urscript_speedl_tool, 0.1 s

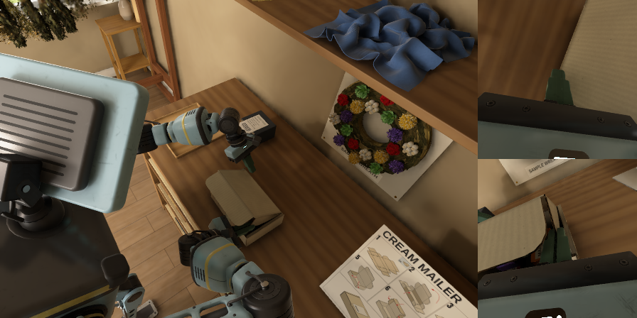R 57 846 398, 81 32 49, 48 12 -87, 2. L 69 830 617, 40 87 -29, -72 11 -69, 0. Base. Camera 946, 2 78 62, 100 -3 0

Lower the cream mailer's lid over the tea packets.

speedl(in_tool([0.000, 0.000, 0.000, 0.00, 0.00, 0.00]), a=5) # right
rq_move(255) # right
speedl(in_tool([0.034, -0.054, 0.054, -0.14, -0.17, 0.34]), a=5) # left
rq_move(251) # left
set_base([0.000, 0.000, 0.00])
